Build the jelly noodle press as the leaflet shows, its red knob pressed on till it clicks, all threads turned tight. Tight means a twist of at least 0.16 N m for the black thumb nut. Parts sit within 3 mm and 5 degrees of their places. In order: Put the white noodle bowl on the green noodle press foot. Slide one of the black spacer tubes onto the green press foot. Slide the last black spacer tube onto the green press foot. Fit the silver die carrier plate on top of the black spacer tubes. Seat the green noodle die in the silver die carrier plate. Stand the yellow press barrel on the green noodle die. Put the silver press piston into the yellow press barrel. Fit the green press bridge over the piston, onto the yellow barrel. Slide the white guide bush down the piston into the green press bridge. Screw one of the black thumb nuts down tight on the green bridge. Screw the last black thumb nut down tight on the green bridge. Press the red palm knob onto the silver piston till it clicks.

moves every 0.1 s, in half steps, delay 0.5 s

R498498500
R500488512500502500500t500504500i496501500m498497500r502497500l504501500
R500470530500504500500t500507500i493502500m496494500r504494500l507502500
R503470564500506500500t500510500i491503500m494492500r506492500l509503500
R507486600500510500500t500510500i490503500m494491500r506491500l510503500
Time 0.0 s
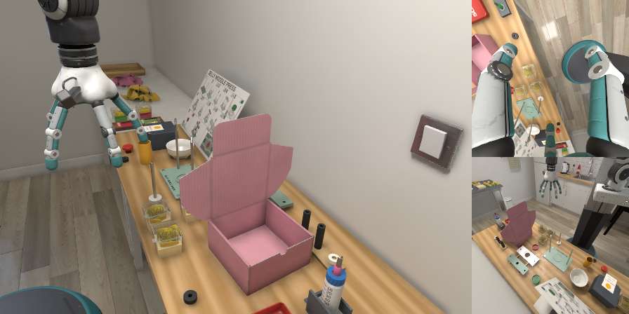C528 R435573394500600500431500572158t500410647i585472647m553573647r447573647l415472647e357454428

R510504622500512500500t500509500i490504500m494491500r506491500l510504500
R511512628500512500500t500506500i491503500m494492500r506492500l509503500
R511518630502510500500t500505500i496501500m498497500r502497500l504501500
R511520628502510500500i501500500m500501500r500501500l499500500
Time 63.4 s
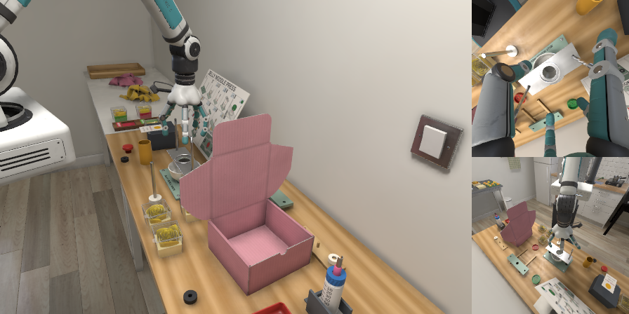C528 R462607496495600501589504545117t500433650i600468640m539553650r461553650l398467637e426470437

Rt500505500i498501500m499499500r501499500l503501500
R499490496t500509500i495502500m497496500r503496500l506502500
R500480498t500511500i492503500m495493500r505494500l509503500
R504470499t500511500i490503500m494492500r506492500l509503500
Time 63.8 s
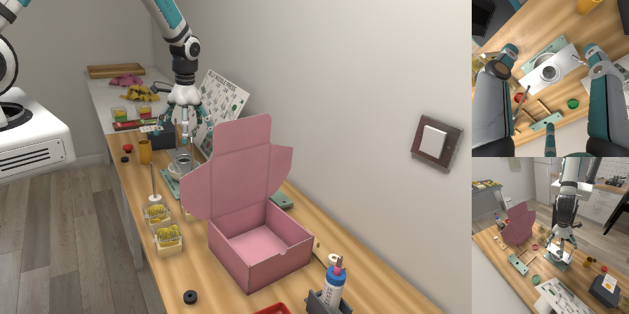C528 R462607496495600501589504545158t500410647i586472647m552572647r447572647l414472646e426470437

R510466501t500508500i490503500m494492500r506492500l510503500
R525464506500502498500t500506500i490503500m494491500r506491500l510503500
R536466511t500504500i490503500m494491500r506492500l511504500
R547478517t500504500i490503500m494491500r506492500l511504500
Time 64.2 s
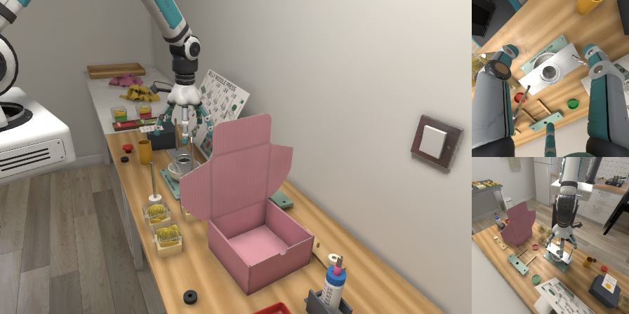C528 R462606496495600501589504545158t500414647i583473647m551571647r448571647l417473647e426469437

R553492518502500498500t500505500i489503500m494491500r506492500l511504500
R555504518t500507500i489503500m493491500r506492500l511503500
R555510518500500498500t500508500i489504500m493491500r506491500l511503500
R555514518t500508500i489504500m493491500r506491500l511504500
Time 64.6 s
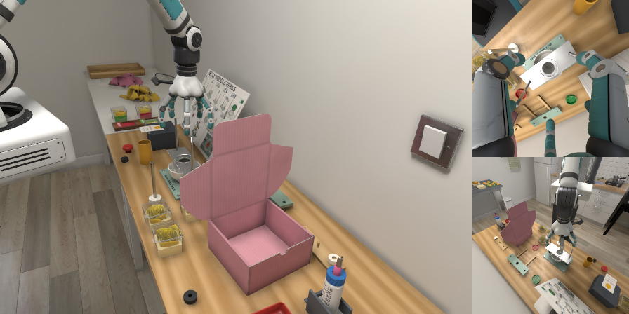C528 R466599497496600500589503545131t500427647i570477647m543559647r457560647l431477647e426467435

R553516518t500508500i489504500m493491500r507491500l511504500
R551516519t500508500i489504500m493491500r507491500l511504500
R551518519502500498500t500509500i490503500m494492500r507491500l505501500
R551520519t500510500i495502500m497495500r503495500l505501500
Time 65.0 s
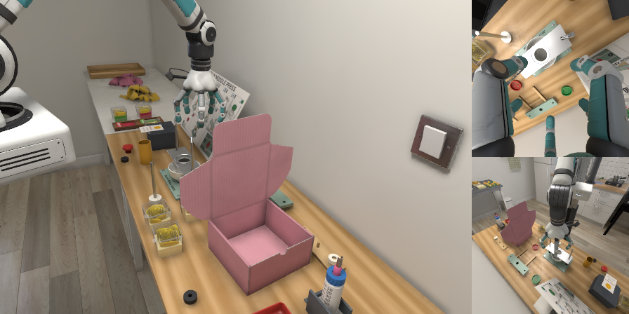C528 R477598501497600501589503545110t500433647i558481647m536549647r464550647l443482647e432473438

R551522517502502498500t500510500i496501500m498496500r503495500l504501500
R551526517t500510500l503501500
R547530515500500498500t500505499i491503498m494492498r507491498l509503498
R542536514t500501500i499500500m499500500r501499500l501500500
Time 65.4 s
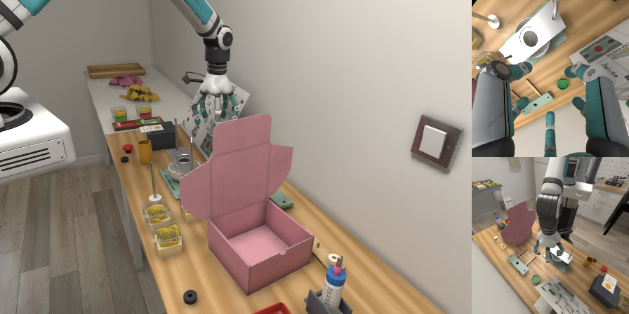C528 R488601506497600500590503544090t500442647i547485647m529540647r470541647l454485647e437479441

R538540513t500502500m500501500r500501500
R534544511502502498500
R527548508
R519550505i501500500l499500500
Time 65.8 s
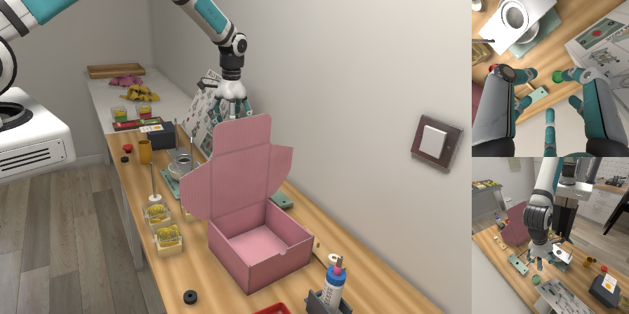C528 R499606510498600501590502544072t500454647i541487647m525534647r474535647l459487647e443490444

R512550502500500498500
R508544501
R504536499502500498500
R502526498
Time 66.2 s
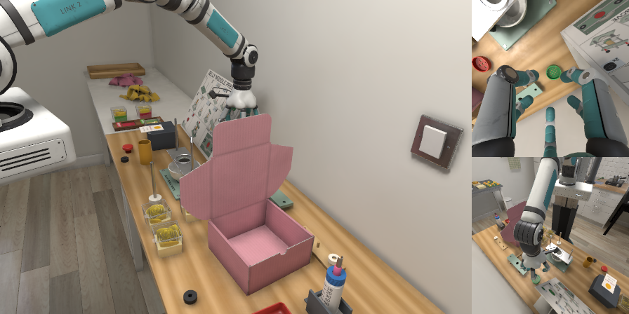C528 R508617514499600500590501543068t500457646i539487647m524533647r476534647l461487647e449505448

R499518496
hold
R500500498
hold
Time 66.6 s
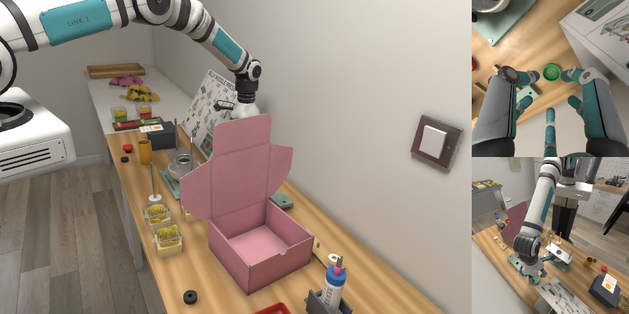C528 R511626515499600500590501543068t500458646i540487647m524534647r476534647l460487647e451513450

hold
R498528498
R498558498
R498578498
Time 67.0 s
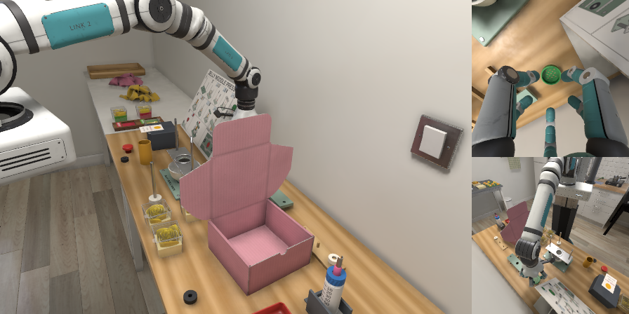C528 R511631514500600500590500543068t500458646i540487647m524534647r476534647l460487647e451516450

R500578500500500500500
R500562498
R500536498
R500514498
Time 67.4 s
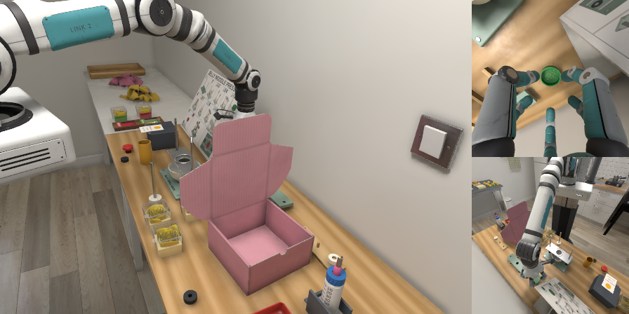C528 R511637515500600500590500543068t500458646i540487647m524534647r476534647l460487647e452521451

hold
hold
hold
hold
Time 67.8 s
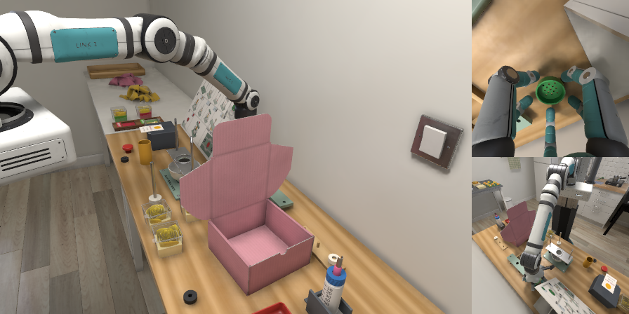C528 R511650515500600500590500543068t500458646i540487647m524534647r476534647l460487647e452532451

Rt500502500i498501500m499498500r501498500l502501500
Rt500505500i494502500m497495500r503495500l505502500
Rt500508500i491503500m495493500l508503500
Rt500505500i495502500m497496500r503495500l505502500
Rt500505500i494502500m497496500r503495500l505502500
Rt500502500i499500500m499499500r502498500l502500500
Rt500504499i493502498m496495498r504495498l506502498
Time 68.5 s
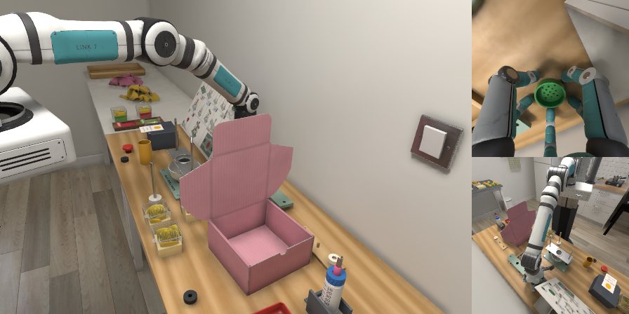C528 R511651515500600500590500543066t500459646i539487647m524533647r476533647l461487647e452534451

Rt500507497i488504495m493490495r507491495l511503495
R499494496t500511496i484505493m490487493r509487493l516505493
R497472494t500510496m491488494r508489494l515505494
R491446493
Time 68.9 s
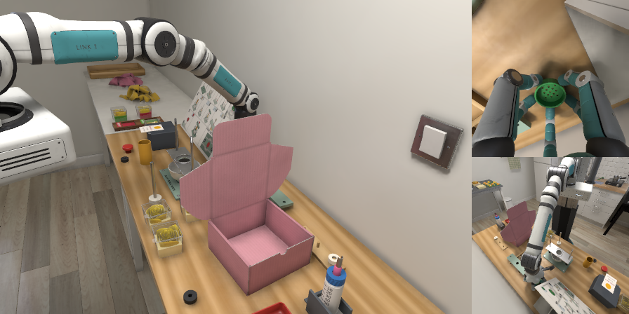C528 R511651515500600500590500543052t500466647i532490647m520527647r480527647l467490647e452534451

R472422488m492489495
R452412479500498500500
R437408471
R424408465
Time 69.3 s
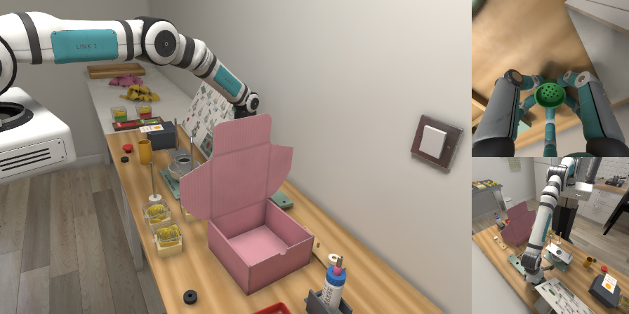C528 R511651515500600500590500543048t500467646i530490646m519526646r481526646l469490646e452534451

R418408464
R416410462
R414412462
R414412462
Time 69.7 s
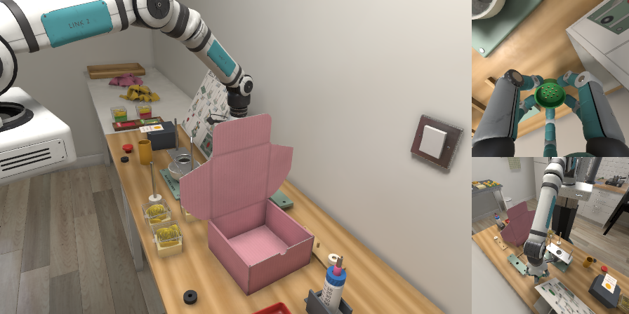C528 R504634512500600500590499544048t500468646i530490646m519526646r481526646l469490646e450514451

R409422461
R403442458
R420500465498498502500
R450566477
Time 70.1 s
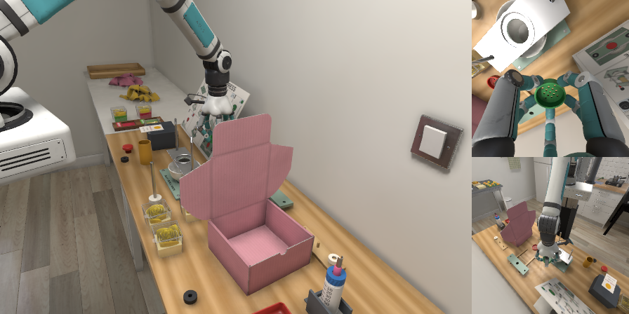C528 R486615505501600501590499544048t500468646i530490646m519526646r481526646l469490646e439487445

R478590487
R495574495
R499542496
hold
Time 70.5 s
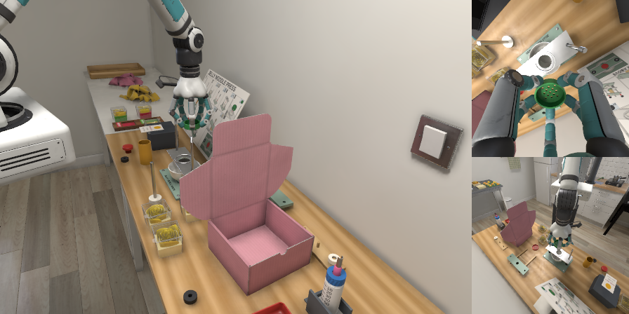C528 R466601497501600501590499544048t500468646i530490646m519526646r481526646l469490646e426469436

Rr507489495l514503494
R500498498
hold
R500514500
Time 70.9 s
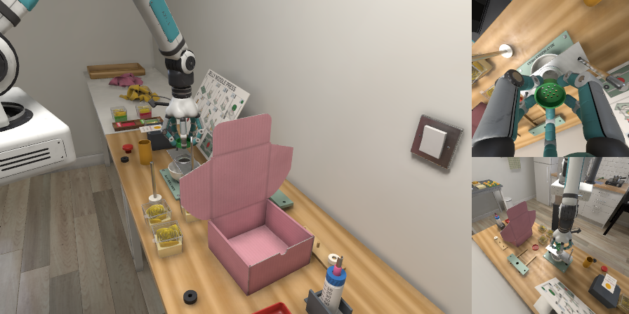C528 R461618495500600499589501545048t500468646i530490646m519526646r481526646l469490646e427474442

R500534500
R500542500500502500500
R500540498
R500530498500500500500
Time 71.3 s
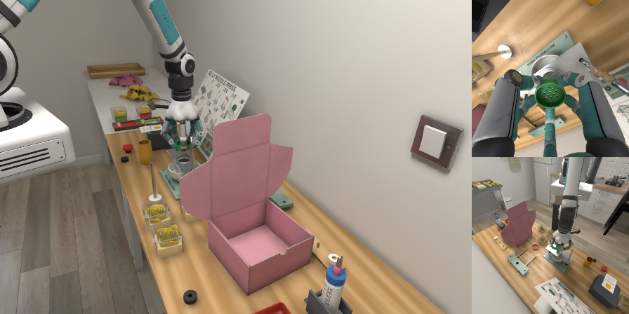C528 R461619495500600500589500545048t500467646i530490646m519526646r481526646l469490646e428475443

R500520498
R500510498
hold
R499506496
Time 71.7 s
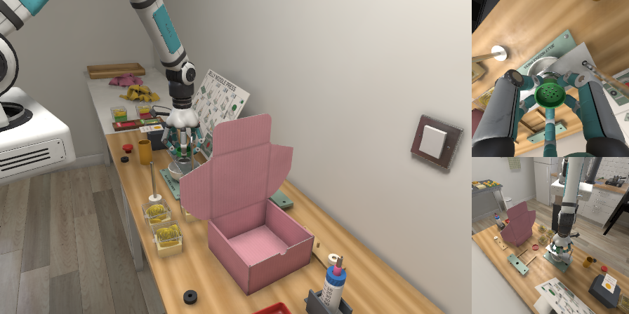C528 R461627495500600499590501544048t500467646i530491646m519526646r481526646l469490646e430481446

hold
hold
Rt500510496i486503495m494489496r507490496l514505495
R502506498
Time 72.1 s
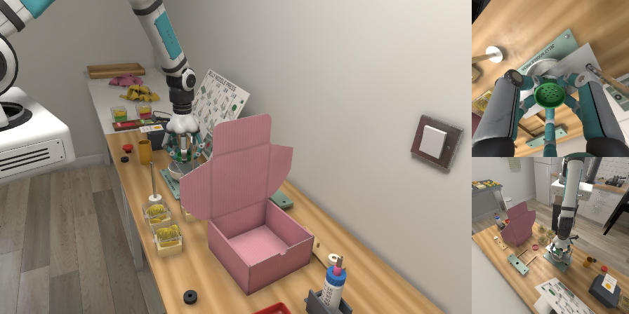C528 R461629496500600500590500544048t500467646i530491646m518526646r480526646l469490646e431482447

R500506498
R498506498
R495506497
R495506493
R497506492
R499506492
R501506492
R501506494
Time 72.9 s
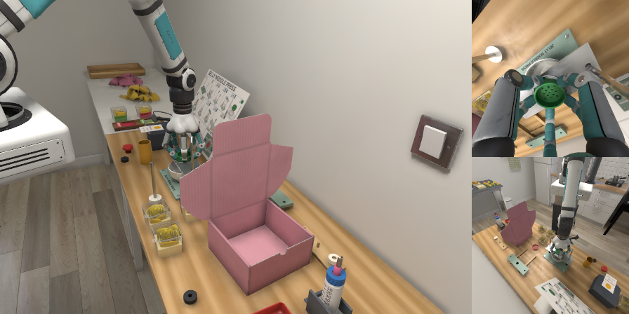C528 R461629496500600500590500544048t500467646i530490646m518525646r480526646l469490646e431483448

R501506496m493489495l514504495
R500506498
hold
R497506494
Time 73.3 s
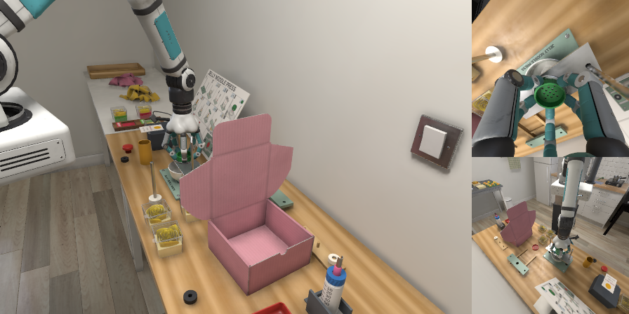C528 R461629496500600500590500544048t500468646i530490646m519525646r481526646l469490646e431482447

hold
hold
R499502496
R500498498
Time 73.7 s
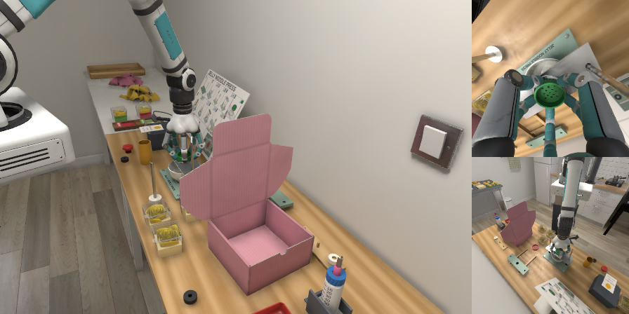C528 R461629496500600500590501544048t500468646i530490646m519525646r481526646l469490646e431483448

hold
hold
hold
hold
R500500498
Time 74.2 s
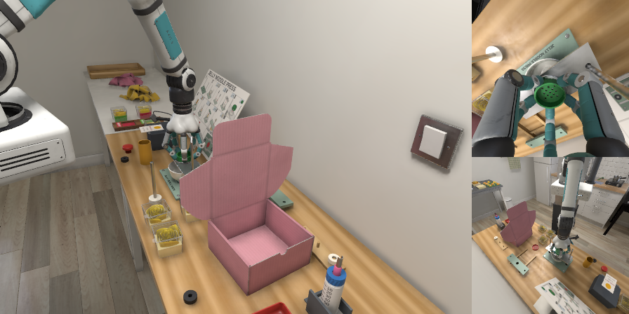C528 R461629496500600500590500544048t500468646i530490646m519525646r481526646l469490646e431482448

R500502498
R499504496
hold
hold
R500502498
R499500496
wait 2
R498498498
hold
R500502498m492489495r506489496l515503495
hold
R499504496
hold
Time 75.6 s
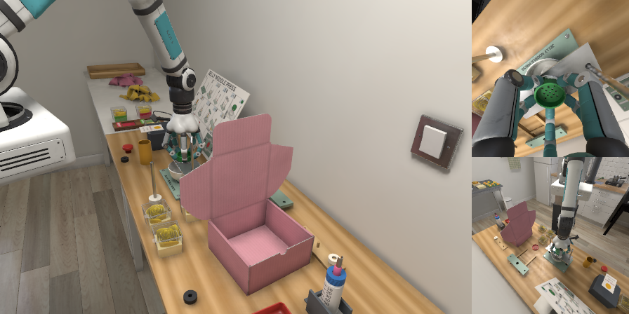C528 R461629496500600500590500544048t500468646i530490646m519525646r481526646l469490646e431482447

R502502498
R502500500
R502500498
R503498493
hold
R502500498
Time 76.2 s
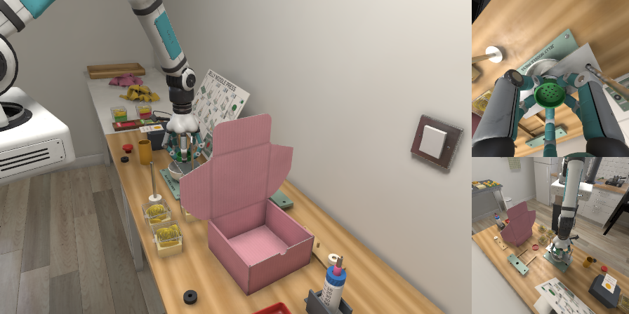C528 R461629496500600500590500544048t500467646i530490646m518525646r480526646l469490646e431482448

R502502498
hold
R500504498
hold
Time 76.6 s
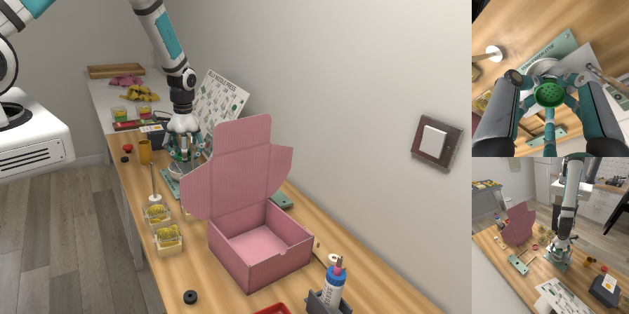C528 R462629496500600499590501544048t500467646i530490646m518525646r480525646l469490646e431482447

R499500496
R499500494
hold
R495498495
hold
